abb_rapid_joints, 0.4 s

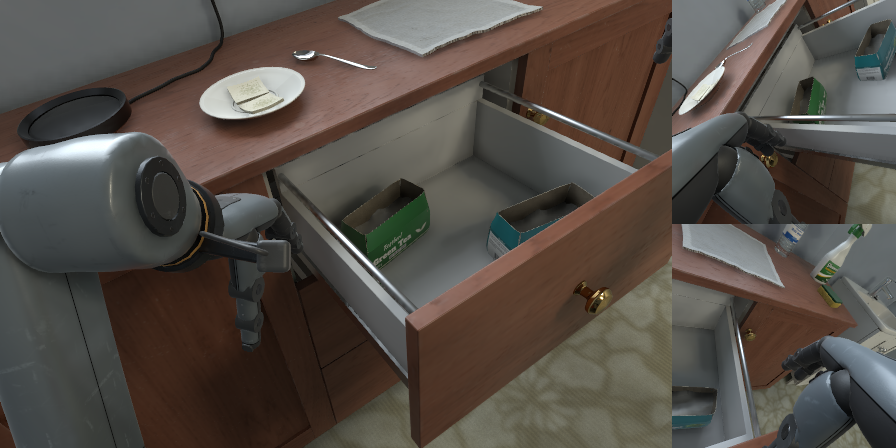R joints 95 48 -59 90 -110 91 -119, 567 7 269, 0 0 -100, 100 0 0, 96, tips 17 -13 122, 29 106 124, 6 107 125, -18 107 121. L joints -6 39 60 130 -114 114 172, 335 417 180, 0 0 -100, -100 0 0, 96, tips 17 13 122, 29 -106 123, 6 -107 125, -18 -107 121. Torso joints 319. Camera 64 254 519, 71 22 -67, 18 -97 -13
T_ROB_R: MoveAbsJ [95.2,47.6,-58.7,90.3,-109.7,91.2,-119.4], vmax, fine, tool0;
T_ROB_R: g_MoveTo 96.0;
T_ROB_R: Set_thumb [16.8,-12.7,121.9];
T_ROB_R: Set_index [29.1,105.9,123.5];
T_ROB_R: Set_middle [5.6,107.0,124.6];
T_ROB_R: Set_ring [-18.0,106.8,121.1];
T_ROB_L: MoveAbsJ [-6.1,39.4,60.0,129.9,-114.3,114.5,172.5], vmax, fine, tool0;
T_ROB_L: g_MoveTo 96.0;
T_ROB_L: Set_thumb [16.9,12.6,122.0];
T_ROB_L: Set_index [29.1,-106.0,123.5];
T_ROB_L: Set_middle [5.6,-106.9,124.6];
T_ROB_L: Set_ring [-18.0,-107.0,121.0];
Set_torso [319.3];

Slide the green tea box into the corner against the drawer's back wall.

T_ROB_R: MoveAbsJ [94.9,48.0,-58.7,89.4,-109.7,90.6,-120.6], vmax, fine, tool0;
T_ROB_L: MoveAbsJ [-6.8,43.6,57.8,128.9,-111.9,112.2,171.7], vmax, fine, tool0;
T_ROB_L: g_MoveTo 85.0;
T_ROB_L: Set_thumb [16.9,1.6,123.9];
T_ROB_L: Set_index [28.1,-95.0,124.5];
T_ROB_L: Set_middle [5.6,-94.8,124.6];
T_ROB_L: Set_ring [-17.0,-94.9,121.0];
